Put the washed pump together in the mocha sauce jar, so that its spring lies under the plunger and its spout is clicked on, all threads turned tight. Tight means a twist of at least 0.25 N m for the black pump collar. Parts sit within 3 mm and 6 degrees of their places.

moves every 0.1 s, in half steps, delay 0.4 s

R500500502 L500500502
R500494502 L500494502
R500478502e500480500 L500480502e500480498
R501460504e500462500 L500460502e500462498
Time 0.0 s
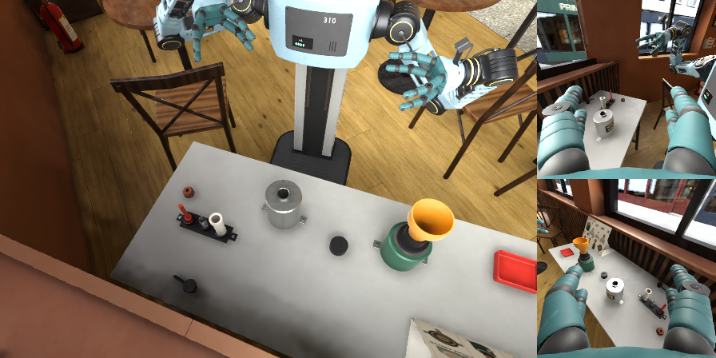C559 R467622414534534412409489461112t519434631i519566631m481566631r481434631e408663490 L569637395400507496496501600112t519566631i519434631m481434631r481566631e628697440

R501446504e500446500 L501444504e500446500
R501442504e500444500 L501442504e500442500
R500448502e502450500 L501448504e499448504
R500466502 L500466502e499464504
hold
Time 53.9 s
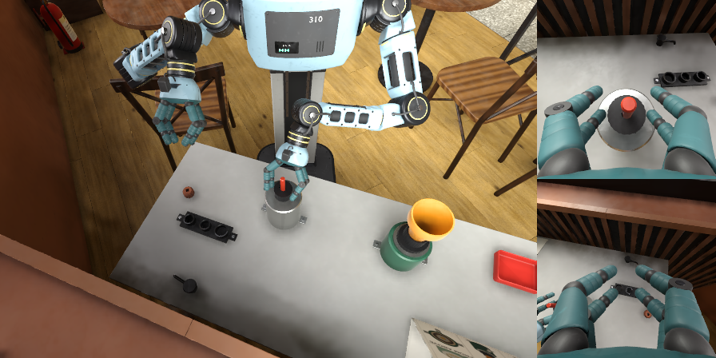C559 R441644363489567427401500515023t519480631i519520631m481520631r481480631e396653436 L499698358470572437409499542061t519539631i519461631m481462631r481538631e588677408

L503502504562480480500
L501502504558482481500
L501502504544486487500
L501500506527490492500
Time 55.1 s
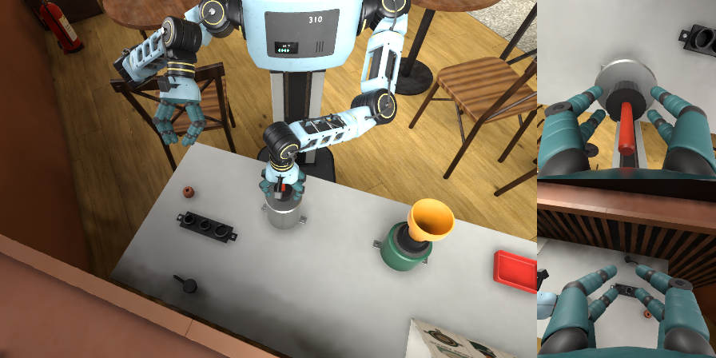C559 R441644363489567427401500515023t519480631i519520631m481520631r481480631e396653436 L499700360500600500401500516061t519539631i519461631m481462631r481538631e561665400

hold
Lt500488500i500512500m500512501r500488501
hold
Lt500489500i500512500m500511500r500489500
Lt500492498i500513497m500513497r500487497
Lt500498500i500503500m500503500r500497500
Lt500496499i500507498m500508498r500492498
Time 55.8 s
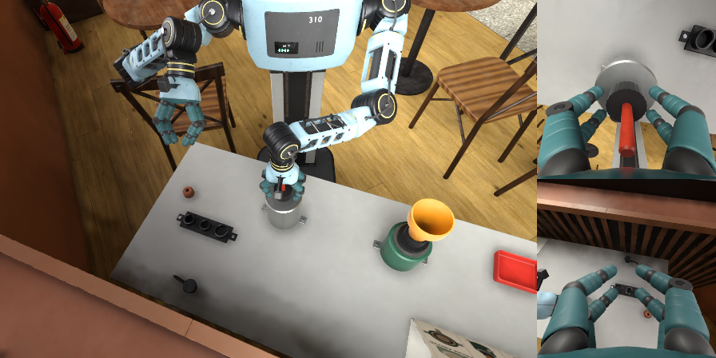C559 R441644363489567427401500515023t519480631i519520631m481520631r481480631e396653436 L499700359500600500401500516052t519534631i519465631m481466631r481534631e561665400

Lt500492498i500512497m500513497r500487497
Lt500490497i500516495m500517495r500483495
L502498502500526500500t500491498i500514496m500515496r500485496
L502498502500570500500t500493499i500512497m500513497r500487497
L502498502500610500500t500494499i500511497m500511497r500489497e514478488
L502498502500634500500t500495499i500510498
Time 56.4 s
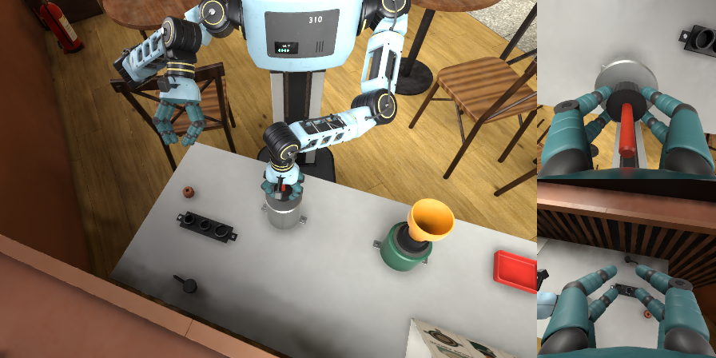C559 R441644363489567427401500515023t519480631i519520631m481520631r481480631e396653436 L499700359500600500401500516035t519526630i519474631m481474631r481526631e561665400

L504498501500642500500i500508498m500509498r500491498
L502498502500646500500t500496499i500507498m500508498r500492498
L504498501500646500500
L502498502500646500500
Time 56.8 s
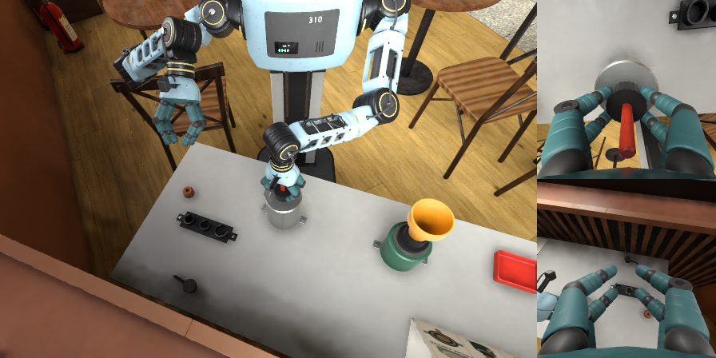C559 R441644363489567427401500515023t519480631i519520631m481520631r481480631e396653436 L499700359500600500415500553035t519525631i519474631m481474631r481526631e562664400

L502498502500646500500i500508498r500491498e511474490
L502498502500646500500t499495499i500509498m500509498r500490498
L502498502500646500500t499494499m500510498r500489498
L502498502500646500500
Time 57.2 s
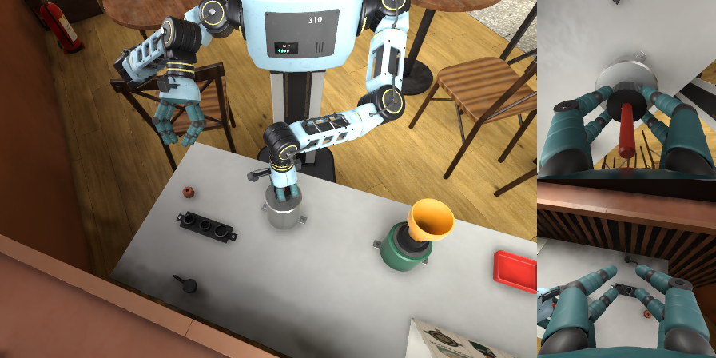C559 R441644363489567427401500515023t519480631i519520631m481520631r481480631e396653436 L500701359500600500471500596035t519526631i519474631m481474631r481526631e565660398

L502498502500646500500
L502498502500646500500
L502498502500646500500t500495499i500508499m500509498r500491498
L502498502500646500500t500496499i500507499m500508498r500492498e505480495
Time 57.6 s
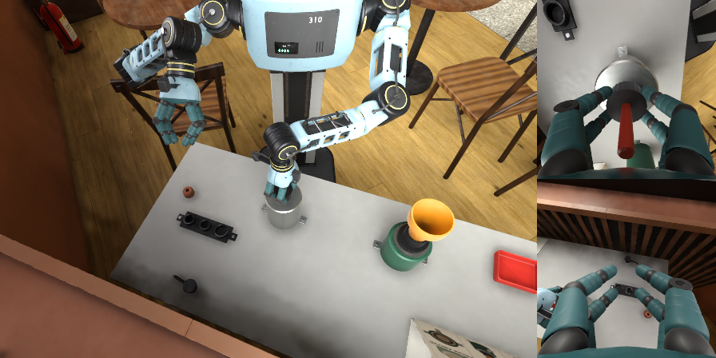C559 R441644363489567427401500515023t519480631i519520631m481520631r481480631e396653436 L499701359500600500551500586035t519526631i519474631m481474631r481526631e566656396

L502500502500646500500m500507498
L502498502500646500500t500497499i500506498r500493498
L502498502500644500500
L502498502500646500500
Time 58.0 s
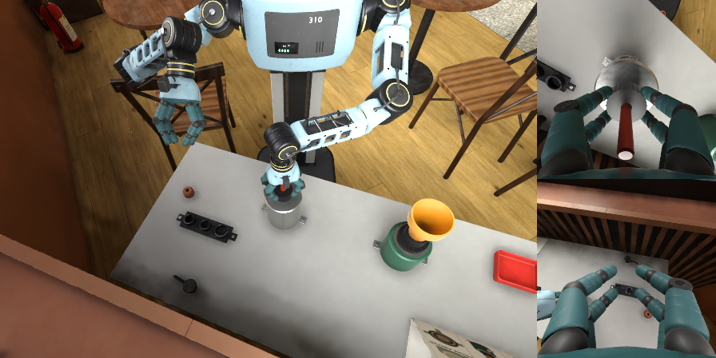C559 R441644363489567427401500515023t519480631i519520631m481520631r481480631e396653436 L500701359500600500598500521035t519526631i519474631m481474631r481526631e567654395

L502498502498646500500t500495499i500509498m500509498r500491498
L502498502498646500500t499494499i500511498m500512497r500489497e501482496
L502498502498646500500t499493499i500512498m500513497r500488497
L502498502500646500500m500512497
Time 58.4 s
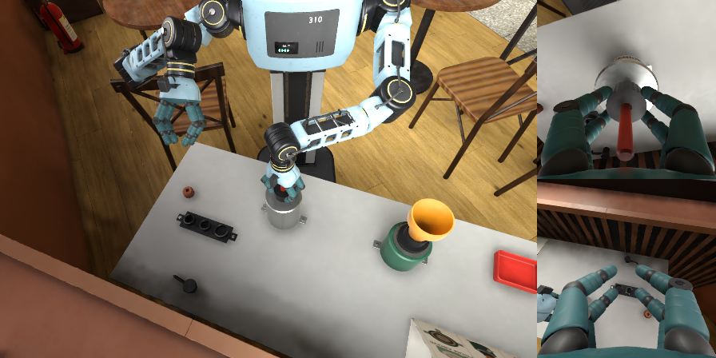C559 R441644363489567427401500515023t519480631i519520631m481520631r481480631e396653436 L500701359500600500581500442036t519526630i519474631m481474631r481526631e568651395

L502498502500646500500t500494499i500510498r500489498
L502498502500646500500t500496499i500509498m500509498r500491498
L502498502498620500500t500497499i500507498m500508498r500493498
L502498502498576500500i500506499m500506499
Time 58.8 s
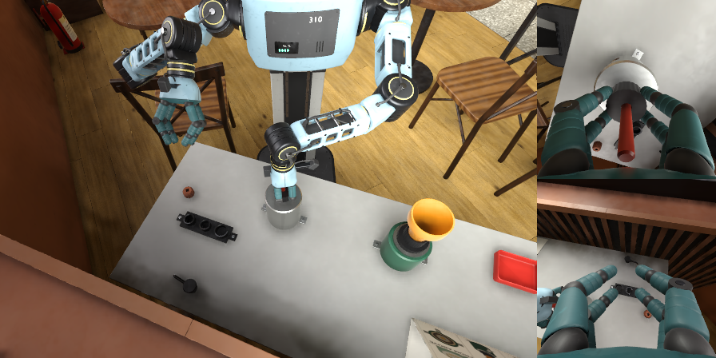C559 R441644363489567427401500515023t519480631i519520631m481520631r481480631e396653436 L500701359500600500502500400035t519525631i519474631m481474631r481526631e568649394

L502498502498536500500t500498500i500505499r500494499
Lt500497499i500506498m500507498r500493498
Lt500496499i500508498m500509498r500491498
hold
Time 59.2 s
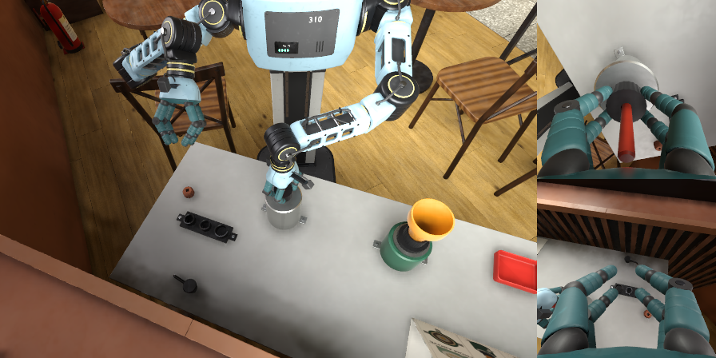C559 R441644363489567427401500515023t519480631i519520631m481520631r481480631e396653436 L500701359500600500432500426035t519526631i519474631m481474631r481526631e568648394

Li500506499m500506499r500493499
L502498502500496500500t500499500i500502500m500502500r500498500
L502498502500492500500t500501500i500499500m500499500r500501500
L502498502500480500500t500504500i500497500m500497500r500503500
L502498502500466500500t500505500i500495500m500495500r500505500e500494500
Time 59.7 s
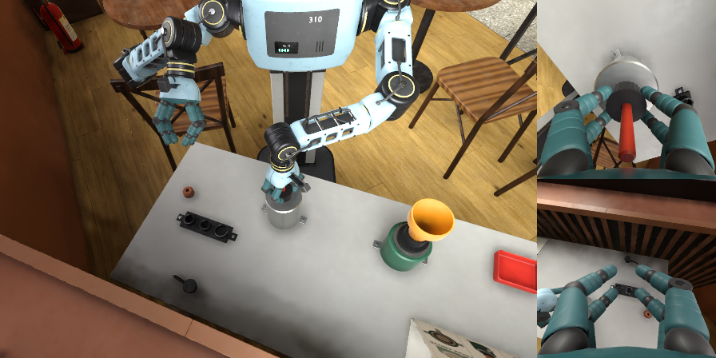C559 R441644363489567427401500515023t519480631i519520631m481520631r481480631e396653436 L500701359500600500426500433035t519526631i519474631m481474631r481526631e568647394

L503500504500432500500t500507500i500493500m500493500r500508500
L503500504500400500500r500506500
L503500504500378502500i500497500m500497500
L502498502500368502500r500501500
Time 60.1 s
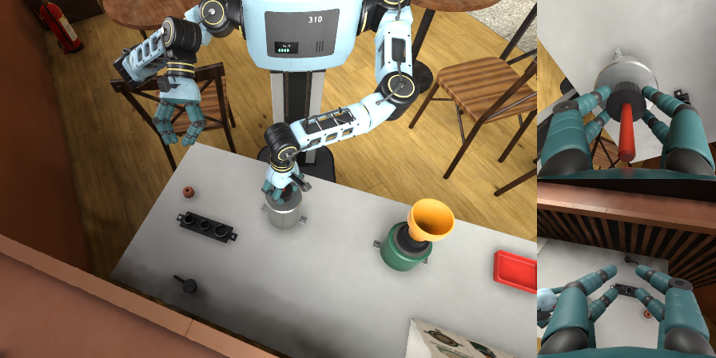C559 R441644363489567427401500515023t519480631i519520631m481520631r481480631e396653436 L500701359500600500430500428040t519528631i519472631m481471631r481528631e568647394

L502498502500366500500
L502498502500364500500
L502500502500364500500e496508503
L503500504500364502500
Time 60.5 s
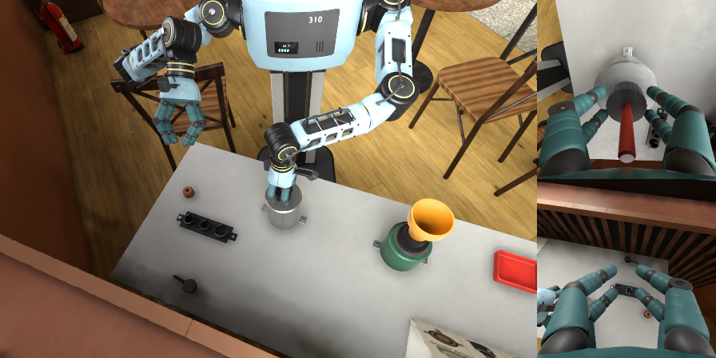C559 R441644363489567427401500515023t519480631i519520631m481520631r481480631e396653436 L500701359500600500478500403051t519534631i519466631m481466631r481534631e568648394

L503500504500364502500
L502498502500364500500
L502498502500364500500
L502498502500366500500
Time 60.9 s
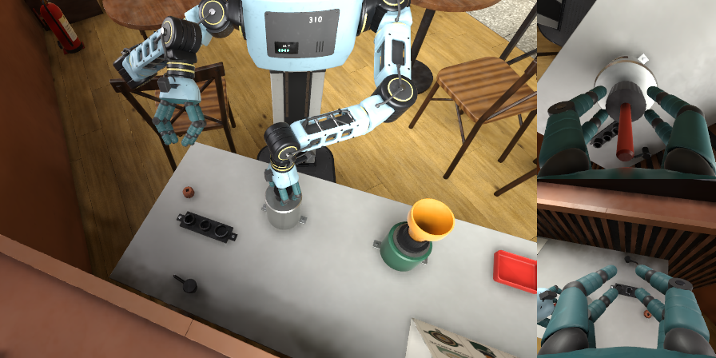C559 R441644363489567427401500515023t519480631i519520631m481520631r481480631e396653436 L500701359500600499543500410051t519534631i519466631m481466631r481534631e568650394

L503500504500366502500e496510503
L502500502500366502500
L502498502500364502500
L502498502500364502500
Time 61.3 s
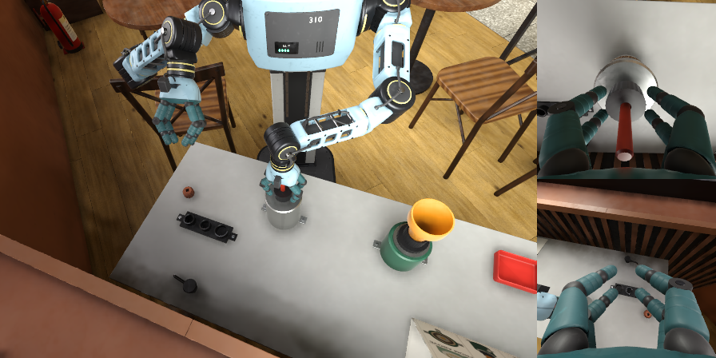C559 R441644363489567427401500515023t519480631i519520631m481520631r481480631e396653436 L500701359500600499597500475052t519534631i519466631m481466631r481534631e568652395

L502498502500364500500
L502498502500364500500
L503500504500364500500
L503500504500364500500e493516507
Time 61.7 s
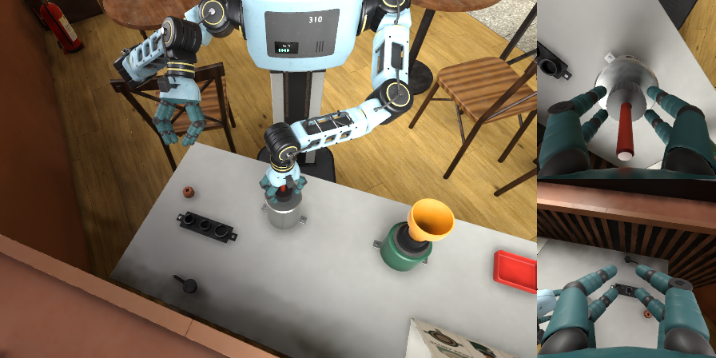C559 R441644363489567427401500515023t519480631i519520631m481520631r481480631e396653436 L500701359500600500591500541052t519534631i519466631m481466631r481534631e567654395

L501500504500364502500
L502498502500364500500
L502498502498364500500
L502500502498372500500
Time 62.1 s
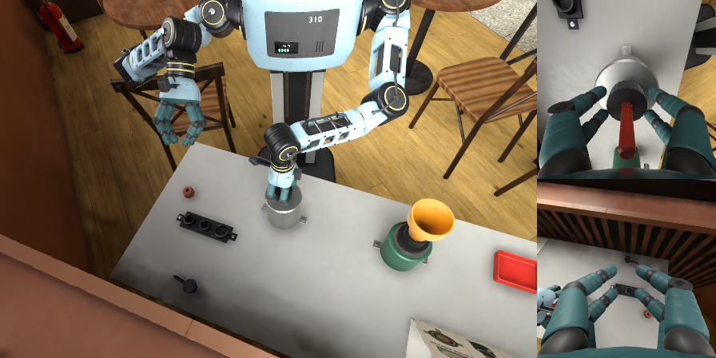C559 R441644363489567427401500515023t519480631i519520631m481520631r481480631e396653436 L500701359500600500528500596052t519534631i519466631m481466631r481534631e566657397

L501500504498408500500
hold
L503498504500482500500
hold
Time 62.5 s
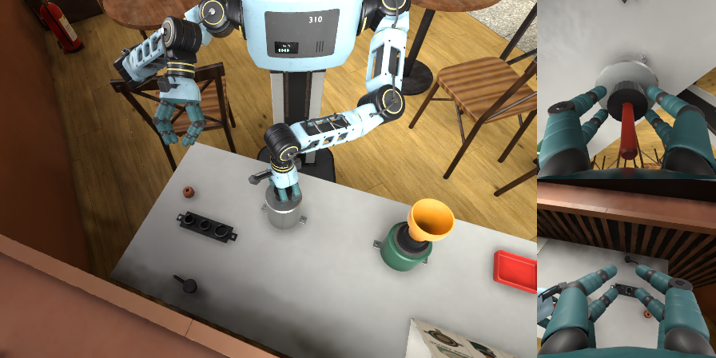C559 R441644363489567427401500515023t519480631i519520631m481520631r481480631e396653436 L500701359500600500453500588052t519534631i519466631m481466631r481534631e564660398

hold
hold
L502500502500502500500t500495501i500505500m500505500r500495500
L502500502500504500500
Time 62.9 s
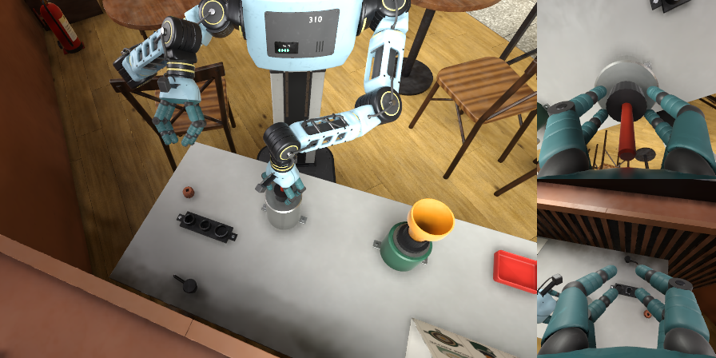C559 R441644363489567427401500515023t519480631i519520631m481520631r481480631e396653436 L500701359500600500428500569052t519534631i519466631m481466631r481534631e563662399

L502498502500506500500t500495500i500505500m500505500r500495500
L502498502500508500500t500495500i500505500m500505500r500495500
L502498502500516500500t500496499i500505499m500506499r500494499e503490495
L502500502500530500500t500489498i500517496m500517496r500483496
L502500502500564500500t500486495i500521493m500521493r500479493
L502498502500598500500t500491497i500514496m500514496r500486496
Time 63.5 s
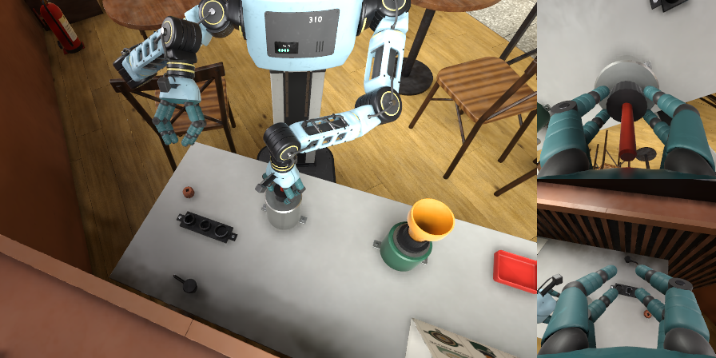C559 R441644363489567427401500515023t519480631i519520631m481520631r481480631e396653436 L500701359500600500429500571043t519530631i519470631m481470631r481530631e563662399

L502498502500622500500t499493498i500511497m500510497r500488497
L502498502500632500500r500489498
L502498502500636500500r500488497
L502498502500636500500m500511497
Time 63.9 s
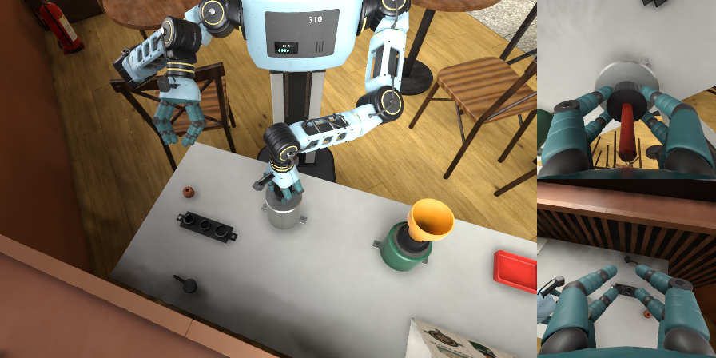C559 R441644363489567427401500515023t519480631i519520631m481520631r481480631e396653436 L500701359500600500441500581034t519525631i519475631m481475631r481526631e564661398

L502498502500638500500e507476491
L502498502500638500500
L502498502500638500500i500511497m500510497r500489497
L502498502500636500500
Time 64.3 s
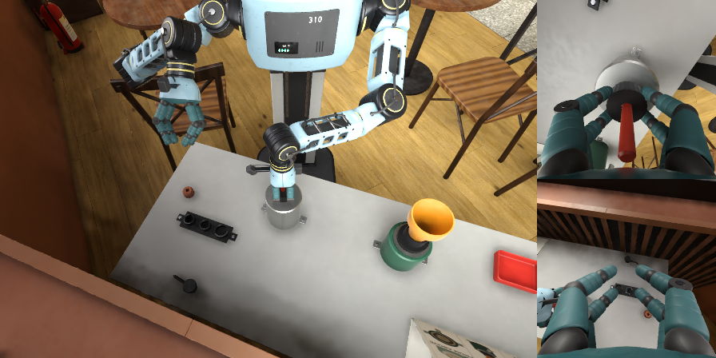C559 R441644363489567427401500515023t519480631i519520631m481520631r481480631e396653436 L500701359500600500509500600035t519526630i519475631m481475631r481526631e565658397

L502498502500636500500t500493499
L504498501500636500500
L504498501500638500500
L502498502500638500500e503482495
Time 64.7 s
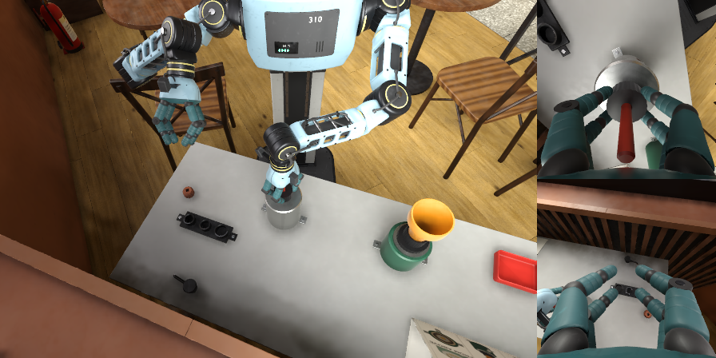C559 R441644363489567427401500515023t519480631i519520631m481520631r481480631e396653436 L499701359500600499576500564035t519526630i519475631m481475631r481526631e567655396

L502498502500638500500t500494499i500510498m500509498r500491498
L502498502500636498500t500495499i500509498r500492498
L502498502500636498500i500508498m500508498
L502498502498636500500t499496499r500493498
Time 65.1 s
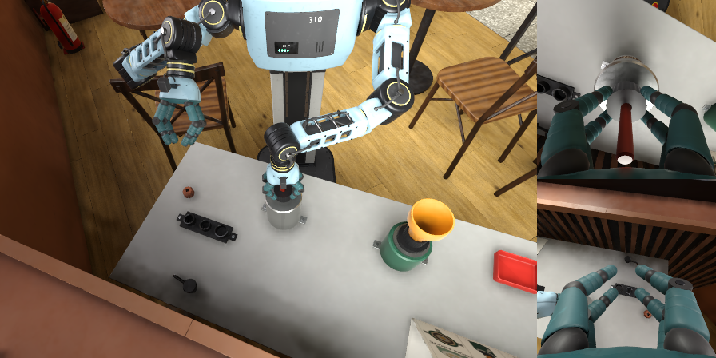C559 R441644363489567427401500515023t519480631i519520631m481520631r481480631e396653436 L500701359500600500600500493035t519525631i519474631m481474631r481526631e568653395

L502498502498638500500i500508498m500507498
L502498502498638500500e501482496
L502498502500638500500
L502498502500638500500i500509498m500509498r500492498
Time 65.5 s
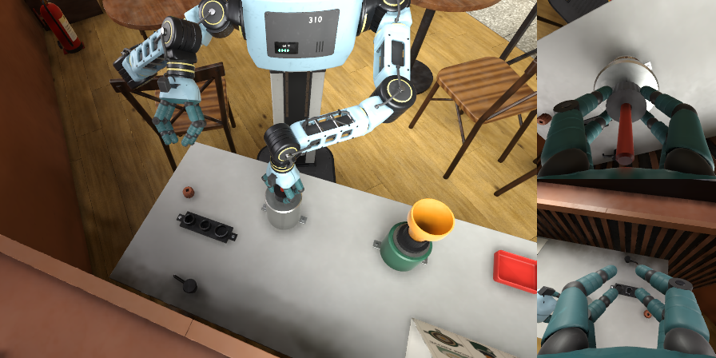C559 R441644363489567427401500515023t519480631i519520631m481520631r481480631e396653436 L500701359500600500566500425035t519525631i519474631m481474631r481526631e568651394

L502498502500636500500t500495499i500510498m500510498
L502498502498630500500t500494499r500491498
L502498502498594500500
Lt500495499
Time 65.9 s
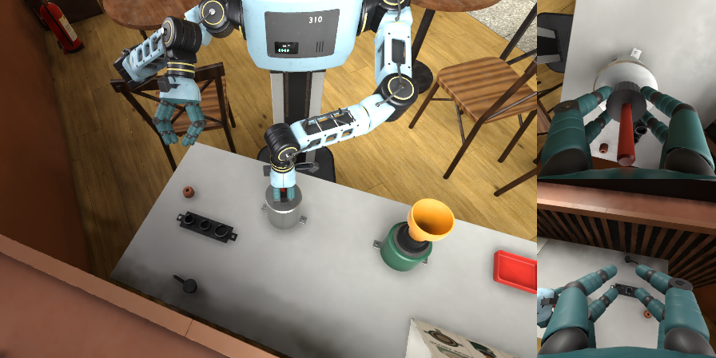C559 R441644363489567427401500515023t519480631i519520631m481520631r481480631e396653436 L500702359500600500503500400035t519526631i519474631m481474631r481526631e568648394

L502498502500520500500m500509498r500492498
Li500508498m500508498
Lt500496499r500493498
Lm500507499r500493499
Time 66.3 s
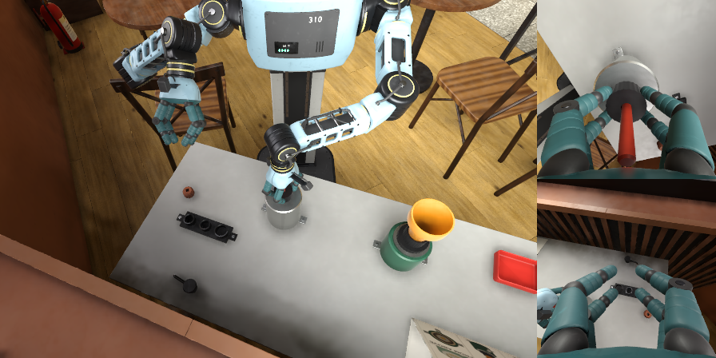C559 R441644363489567427401500515023t519480631i519520631m481520631r481480631e396653436 L500702359500600500429500429035t519525631i519474631m481474631r481526631e568647394

L502498502500498500500t500498499i500504499m500504499r500497499
L502498502500494500500t500499500i500501500m500501500r500499500
L502498502500486500500t500502500i500498500m500498500r500502500
L502498502498476500500t500504500i500496500m500496500r500504500
L502498502498450500500t500508500i500493500m500493500r500507500
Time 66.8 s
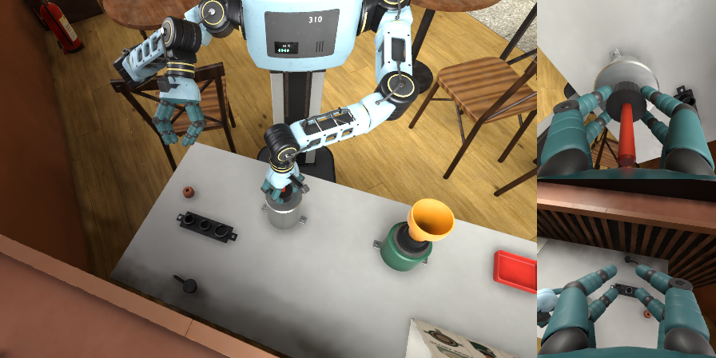C559 R441644363489567427401500515023t519480631i519520631m481520631r481480631e396653436 L499702359500600500423500436035t519526631i519474631m481474631r481526631e568647394

L503498504500414502500i500493500m500493500r500508500e500502500
L503498504500386502500i500496500m500496500r500505500
L503500504500370502500r500502500
L502500502500364500500
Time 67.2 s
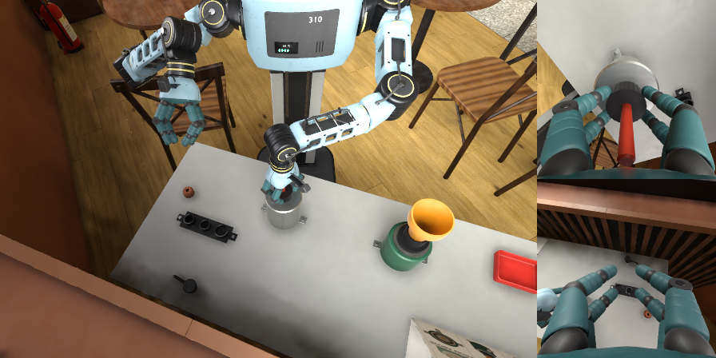C559 R441644363489567427401500515023t519480631i519520631m481520631r481480631e396653436 L500702359500600500428500431040t519528631i519472631m481471631r481528631e568647394

L502500502500362500500t499500500
L502500502502362500500
L502498502500362500500e496508503
L502498502500362502500
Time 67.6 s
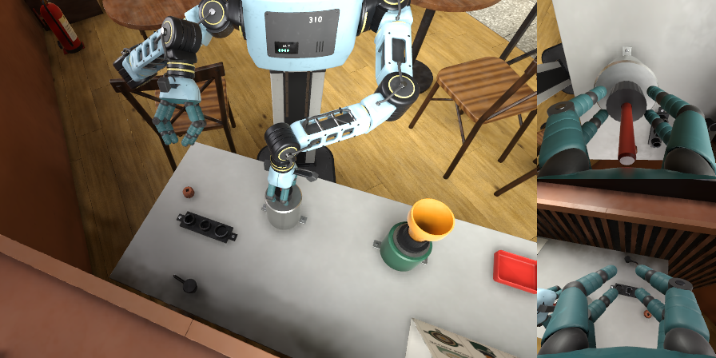C559 R441644363489567427401500515023t519480631i519520631m481520631r481480631e396653436 L500701359500600499475499403052t519534631i519466631m481466631r481534631e569648394

L503498504500362500500
L503500504500362502500
L502500502500362502500
L502500502500362500500
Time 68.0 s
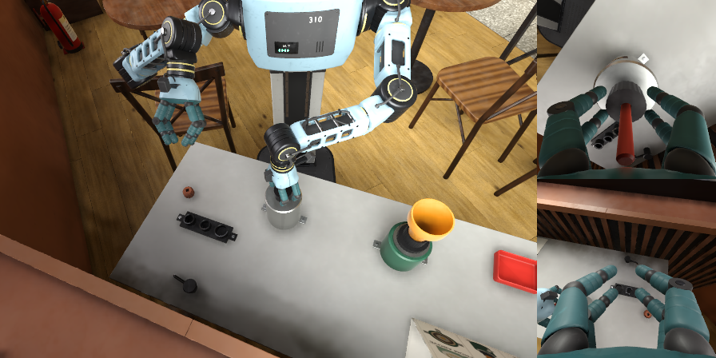C559 R441644363489567427401500515023t519480631i519520631m481520631r481480631e396653436 L500702359500600500551500414052t518534631i519466631m481466631r481534631e568650394

L502498502500362500500e495510505
L502498502500362500500
L502498502500362502500
L503500504500362502500
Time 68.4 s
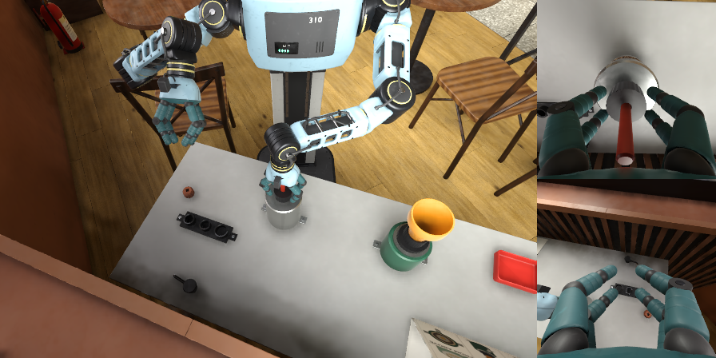C559 R441644363489567427401500515023t519480631i519520631m481520631r481480631e396653436 L500702359500600499597500475052t518534631i519466631m481466631r481534631e568653395

L503500504500362502500
L502500502500362500500e493512505
L502498502500362500500
L502498502500362500500
